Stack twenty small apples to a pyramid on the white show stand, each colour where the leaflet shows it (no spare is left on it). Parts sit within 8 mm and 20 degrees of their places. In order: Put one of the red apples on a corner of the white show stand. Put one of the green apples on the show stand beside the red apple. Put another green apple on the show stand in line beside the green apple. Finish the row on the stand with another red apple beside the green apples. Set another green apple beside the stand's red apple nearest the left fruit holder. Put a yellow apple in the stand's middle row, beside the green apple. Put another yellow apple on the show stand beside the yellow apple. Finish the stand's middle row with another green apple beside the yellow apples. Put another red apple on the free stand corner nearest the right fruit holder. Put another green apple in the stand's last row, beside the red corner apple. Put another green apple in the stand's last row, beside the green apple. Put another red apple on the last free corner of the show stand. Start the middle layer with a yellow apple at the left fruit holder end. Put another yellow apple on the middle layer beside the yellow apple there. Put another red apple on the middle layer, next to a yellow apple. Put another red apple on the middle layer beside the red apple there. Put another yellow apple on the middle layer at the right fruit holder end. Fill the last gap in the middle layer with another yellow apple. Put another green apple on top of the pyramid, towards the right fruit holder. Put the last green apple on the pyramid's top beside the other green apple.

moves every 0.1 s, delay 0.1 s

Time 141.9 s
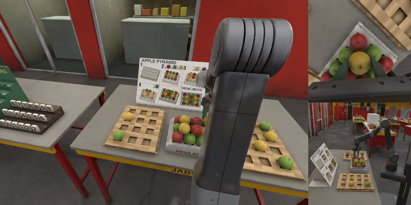C536 R570634387500600500555500416055e540521317

R500508499500500500512
R500503498
hold
R500500499
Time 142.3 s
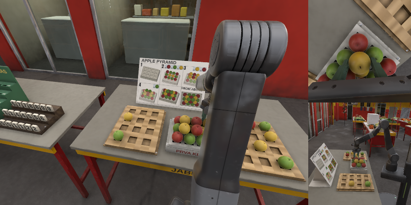C536 R570636386500600500555500416067e540522319

R500498499
R501488499
R503478498
R514473494501500501500
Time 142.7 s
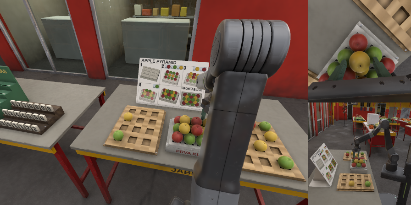C536 R570632386500600500555500416067e540521316

R527474490
R537483486501500502500
R542493485502500503500
R544500485502500503500
